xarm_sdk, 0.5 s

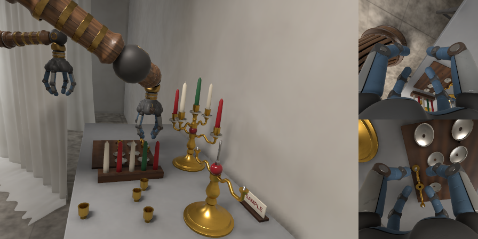R 743 -92 118, -2 0 -100, -21 98 0, 54, tips 0 -37 179, 37 0 179, 0 37 178, -37 0 179. L 471 361 258, 0 0 -100, 66 75 0, 59, tips 0 40 179, 39 0 179, 0 -39 179, -39 0 179. Camera 93 -936 468, 69 68 -24, 71 -69 11
right.set_servo_cartesian([742.7, -91.7, 117.8, 179.9, -1.0, -167.8])
right.set_gripper_position(234)
right.move_thumb(0.0, -36.6, 179.0)
right.move_index(37.0, -0.1, 178.5)
right.move_middle(0.5, 36.7, 178.4)
right.move_ring(-36.5, -0.3, 178.7)
left.set_servo_cartesian([471.1, 360.7, 258.4, -180.0, 0.2, 138.7])
left.set_gripper_position(258)
left.move_thumb(0.0, 39.7, 178.7)
left.move_index(39.4, 0.0, 178.9)
left.move_middle(0.0, -39.3, 178.9)
left.move_ring(-39.3, 0.0, 178.9)

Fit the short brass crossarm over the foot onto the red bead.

right.set_servo_cartesian([782.1, -15.7, 68.8, 180.2, 0.2, -170.0])
right.move_thumb(0.0, -36.3, 178.5)
right.move_index(37.2, -0.1, 178.5)
right.move_middle(0.5, 36.8, 178.3)
right.move_ring(-36.4, -0.3, 178.5)
left.set_servo_cartesian([471.1, 360.9, 258.3, -179.9, 0.3, 138.7])
left.move_thumb(0.0, 40.5, 178.6)
left.move_index(39.3, 0.0, 178.9)
left.move_middle(0.0, -39.2, 178.9)
left.move_ring(-39.3, 0.0, 179.0)
